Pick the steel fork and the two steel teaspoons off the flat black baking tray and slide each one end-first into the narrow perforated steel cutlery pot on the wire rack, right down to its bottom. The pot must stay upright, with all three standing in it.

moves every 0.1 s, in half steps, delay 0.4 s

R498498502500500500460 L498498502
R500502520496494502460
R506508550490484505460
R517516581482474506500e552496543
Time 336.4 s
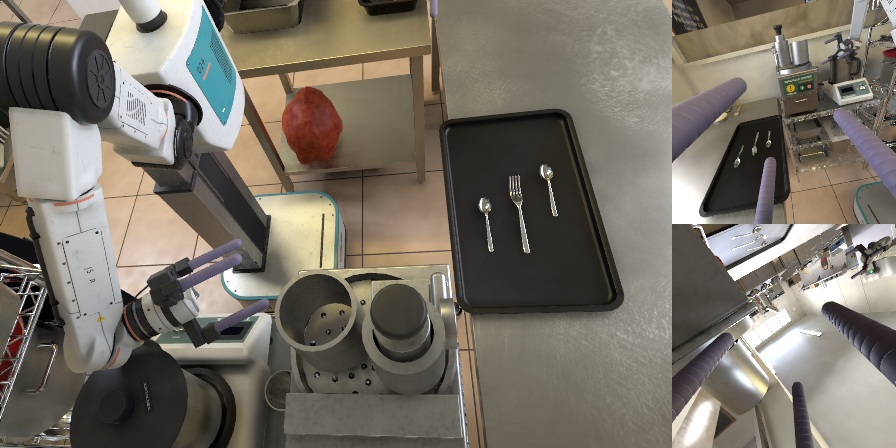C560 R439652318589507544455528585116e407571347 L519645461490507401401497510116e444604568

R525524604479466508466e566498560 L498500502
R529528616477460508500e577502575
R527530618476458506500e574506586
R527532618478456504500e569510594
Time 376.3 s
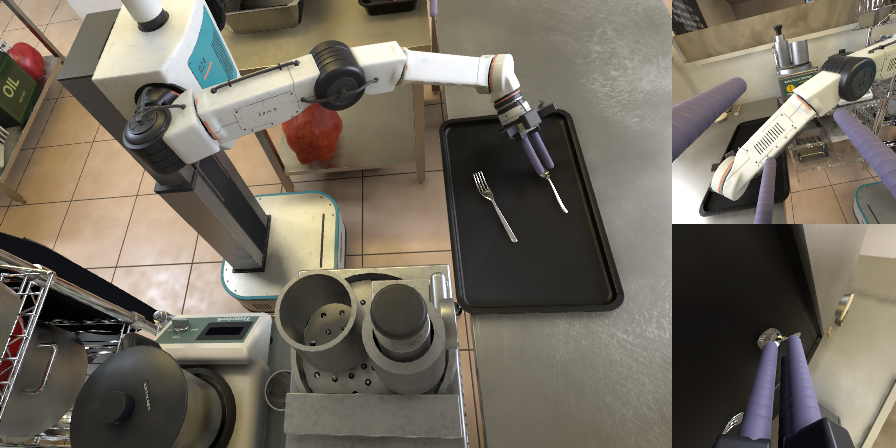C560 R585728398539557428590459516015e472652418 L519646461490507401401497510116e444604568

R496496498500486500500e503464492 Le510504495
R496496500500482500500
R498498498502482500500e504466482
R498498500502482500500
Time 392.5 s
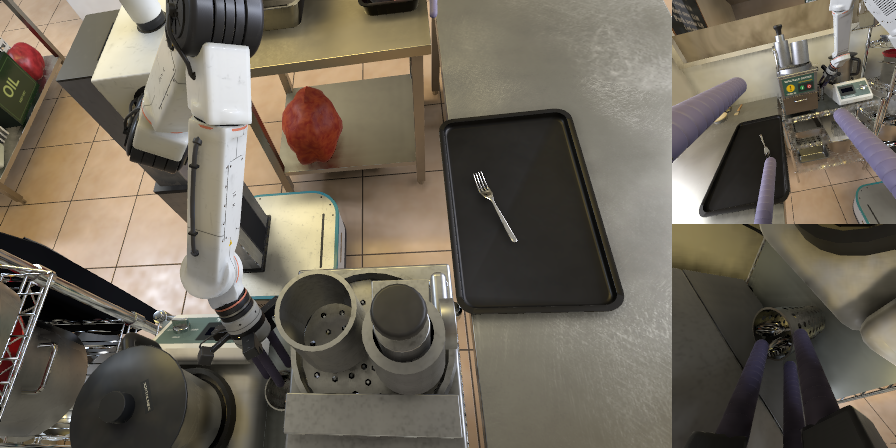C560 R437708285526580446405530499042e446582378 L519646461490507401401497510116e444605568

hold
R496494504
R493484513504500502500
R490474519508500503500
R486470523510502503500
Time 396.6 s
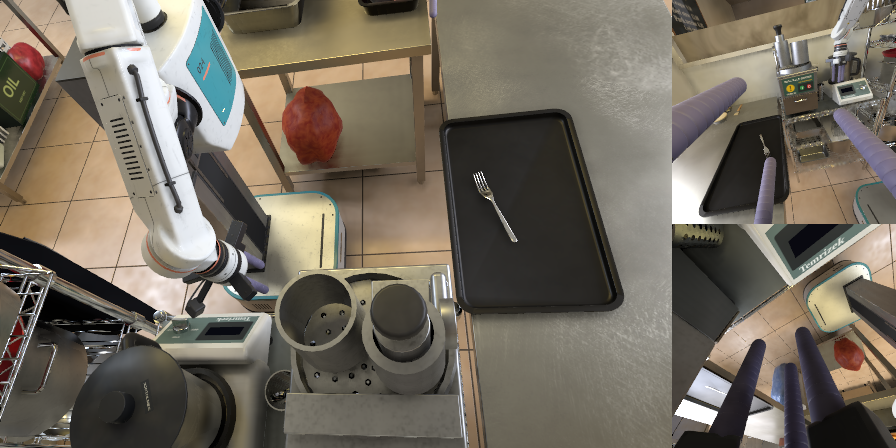C560 R428691331508598518403512479043e410561390 L519646461490507401401497510116e444605568

R542516587524464520500
R541514577520464522500e564530498
R544512564516466525500e573536505
R549512554512466525500e577542505
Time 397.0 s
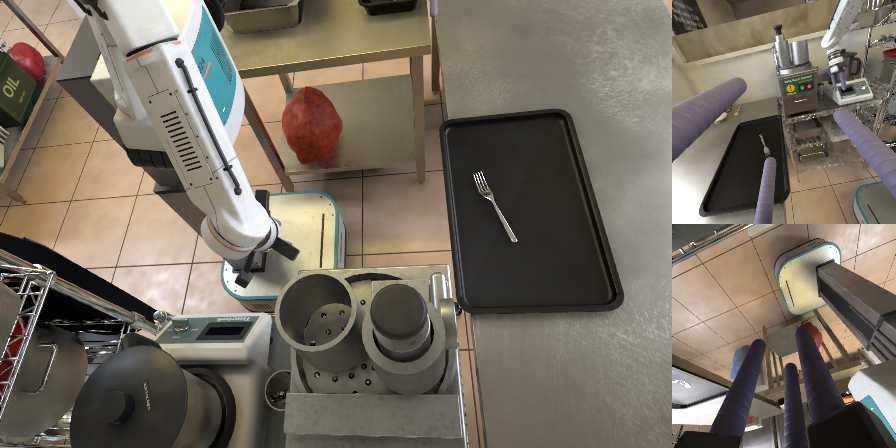C560 R436695355491591539410509457043e415563390 L519646461490507401401497510116e444605568

R558512543510464525500e581550505
R565514534508464525500
R575518527506462526500
R582518521504462524500
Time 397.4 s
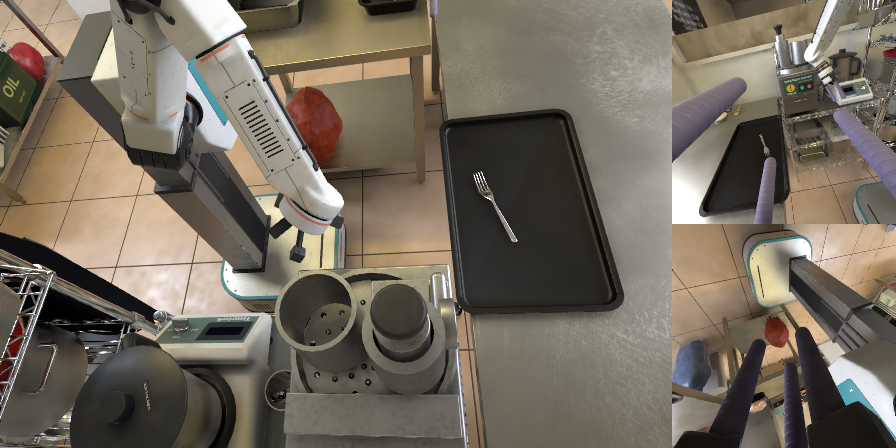C560 R446698370463582544424501435043e428569391 L519646461490507401401497510116e444605568

R584518517504460520500e579582511
R583520513502458518500e572586520
R579520513499458516500e562586523
R575518511497456512500
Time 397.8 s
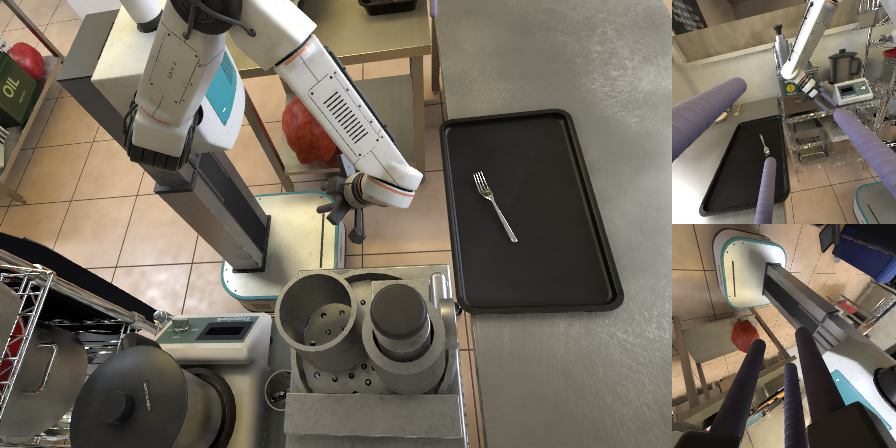C560 R462701377436570533447491416043e445581392 L519646461490507401401497510116e444605568

R573514509497456508500
R571512508497454508500
R571510508497454506500
R573508509496454504500
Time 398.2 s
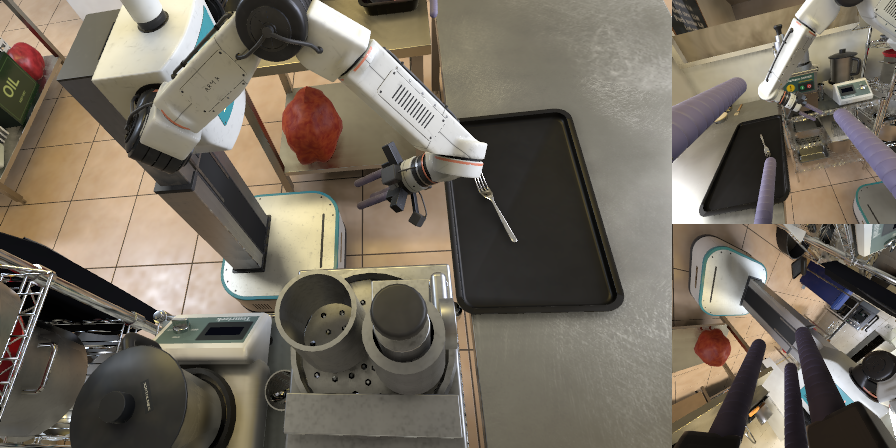C560 R481705380420559510478486404043e460599396 L519646461490507401401497510116e444604568

R575506509496454502500
R577508509498452502500
R579510509496452500500
R577510511494454497500
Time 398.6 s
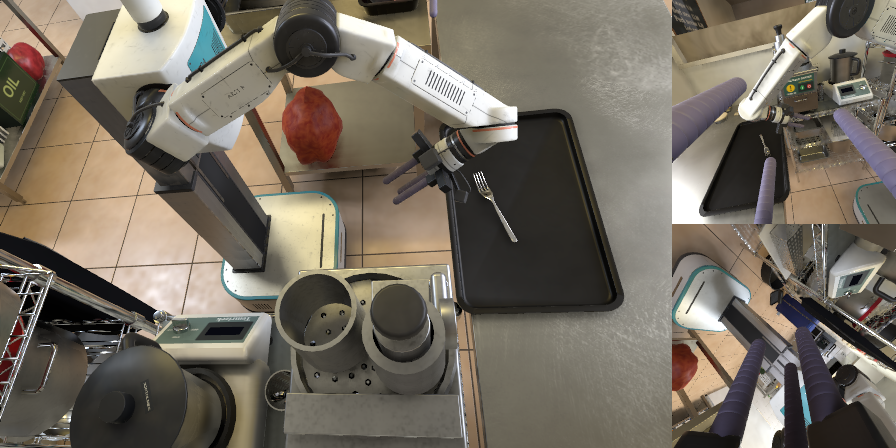C560 R498708382419554480513483402043e468614403 L519646461490507401401497510116e444604568

R574512513494452497500
R570514516493452495500e504560524
R564516518493452493500e500544524
R560514519495452492500e495528531
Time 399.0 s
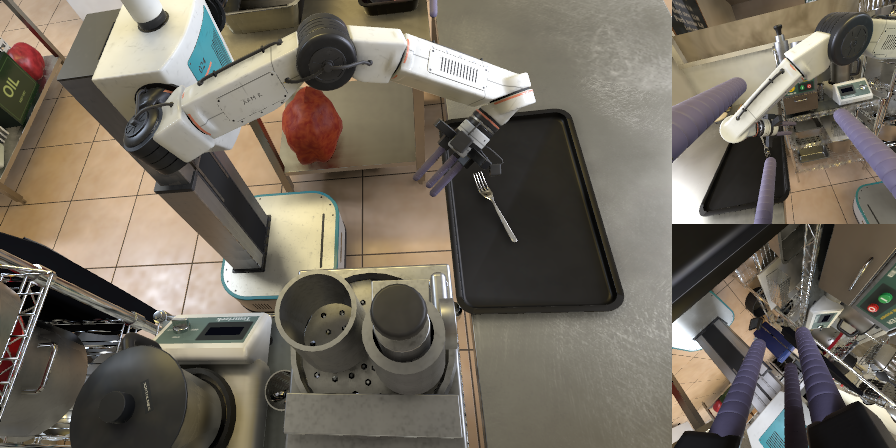C560 R516710384430552452546481413043e472629409 L519646461490507401401497510116e444604568

R554516521495452490500e489510537
R548516524497452488500
R542516524499454488500e485474530
R536516523501454488500e489462513
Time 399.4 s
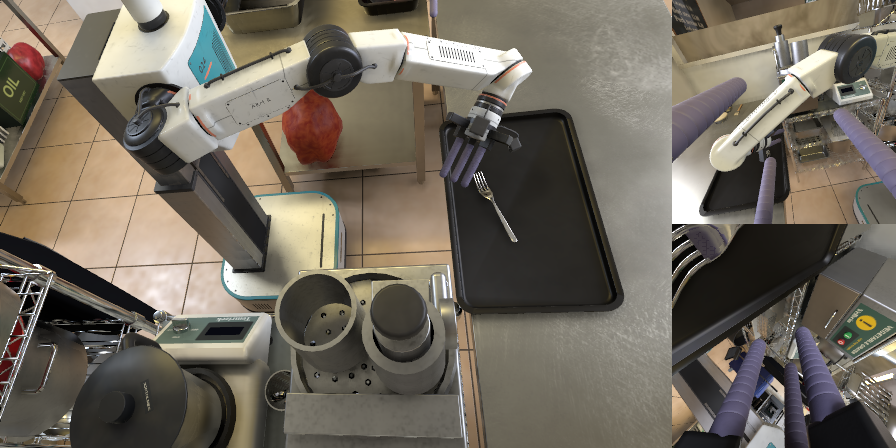C560 R531713388453551428572475435043e472640415 L519646461490507401401497510116e444604568

R532516519503454488500e490452499
R526516518505456488500e493450487
R522514516507460487500e496454480
R515510513507468489500e498464476
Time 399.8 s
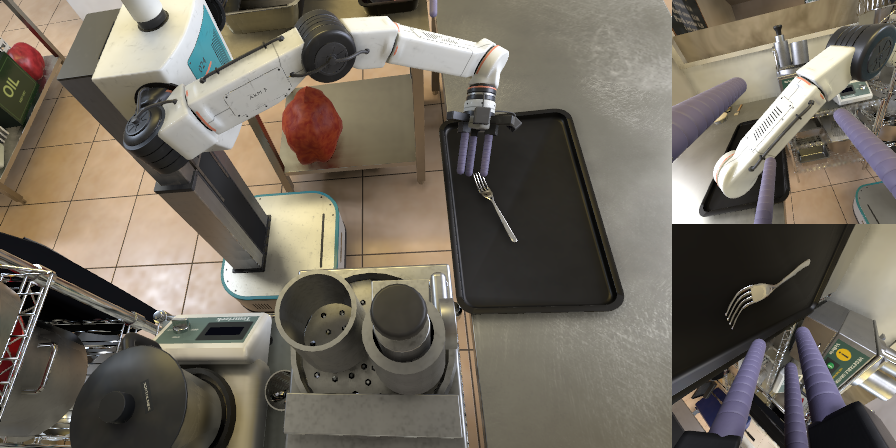C560 R542717394483552416587468463043e469637423 L519645462490507401401497510116e444604568

R509508507505476493500e504480474
R504504504504486498500e504492480
R500502500502494498500e505500484
Re507506483
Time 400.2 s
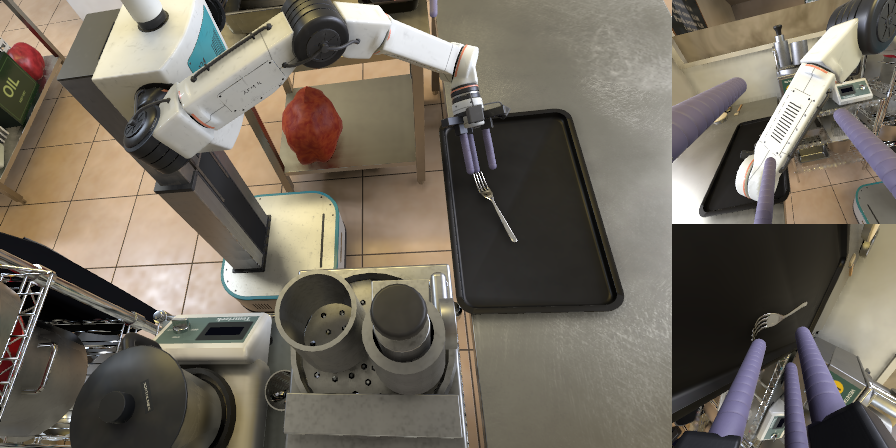C560 R548721398514555417591461489043e468625421 L519645461490507401401497510116e444604568

R498498498
hold
R498498498
hold
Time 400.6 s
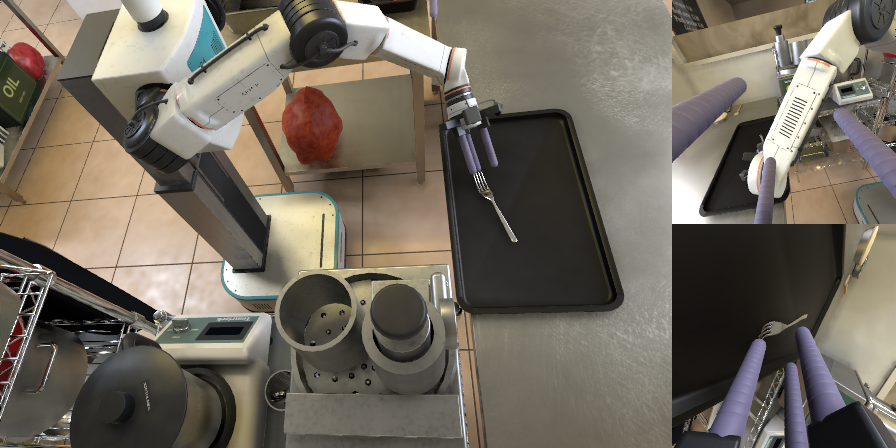C560 R549722399523556420591459497043e468621417 L519646461490507401401497510116e444604568

hold
hold
hold
R498496496
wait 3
R495508492502498500500e509512487
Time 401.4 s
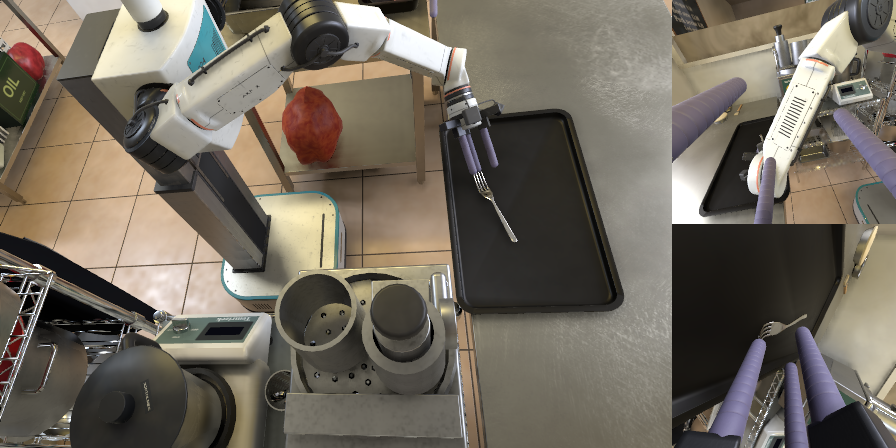C560 R549722399523556420591459497043e468621415 L519646461490507401401497510116e444604568

R495518488e512518479
R497528484500498500500e516530478
R499530486e514532483
R497524490
R497516494
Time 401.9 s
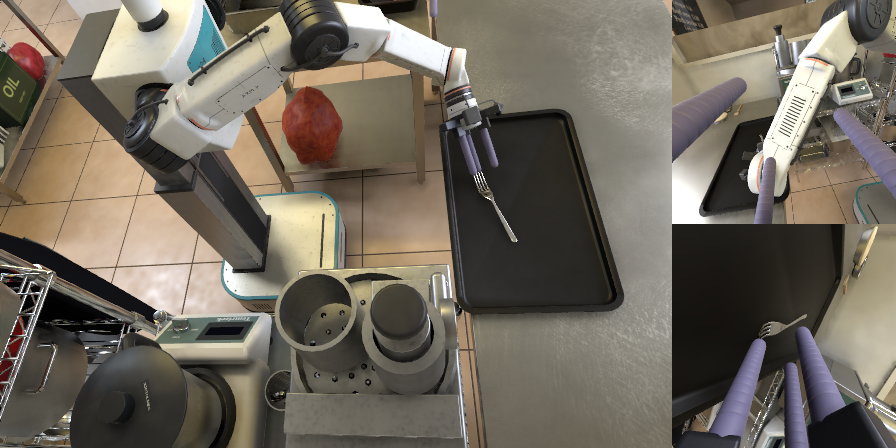C560 R549723399523556420591459497043e468621414 L519646461490507401401497510116e444604568

R498508498
R498502498
hold
hold
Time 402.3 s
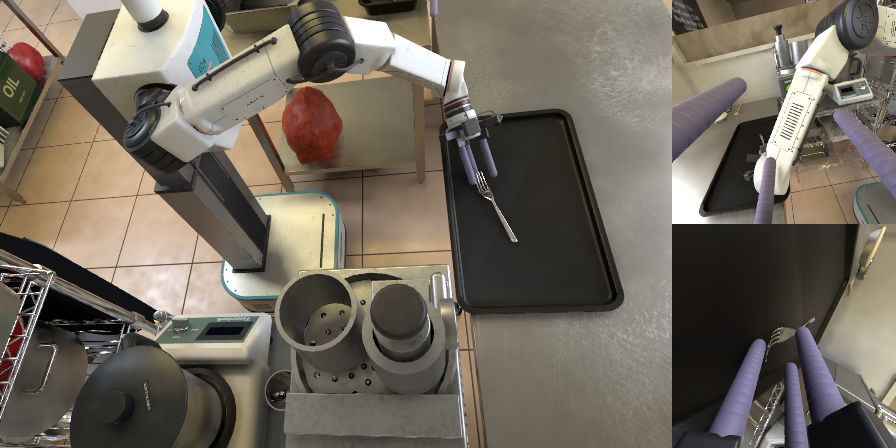C560 R549729396524556421591459498043e471625411 L519646461490507401401497510116e444604568

hold
R496502498502500500490
R496504498502500500480
hold
hold
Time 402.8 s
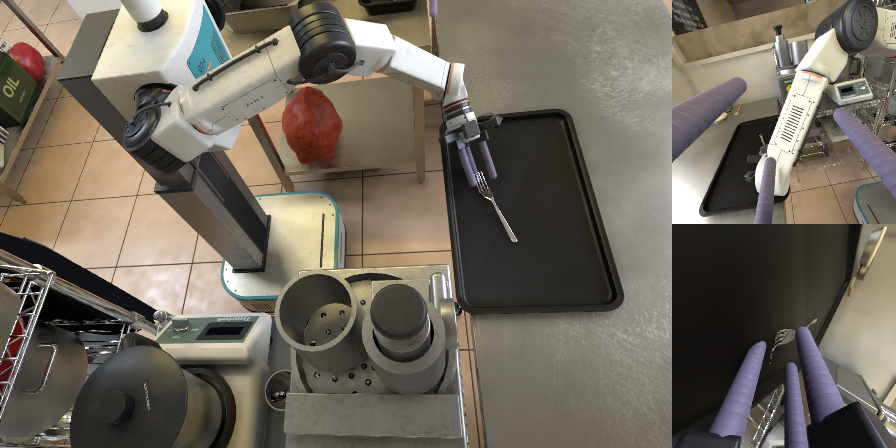C560 R549730396524556420591459498043e471626411 L519646461490507401401497510116e444604568

hold
hold
hold
R498498498500500500492
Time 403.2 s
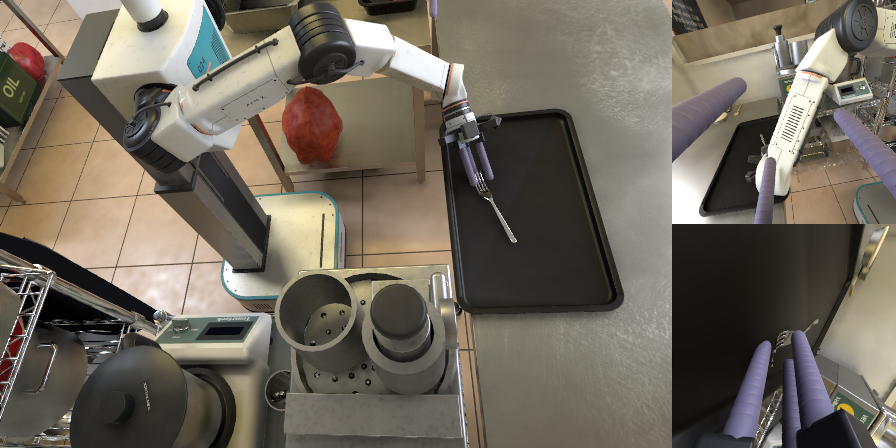C560 R549730396524556421591459498030e471626411 L519646461490507401401497510116e444604568

R498490498
R498480498
R495464494500502500500
R491454491500504500500
R487448485500508500500
R482448482500512500500e495478486
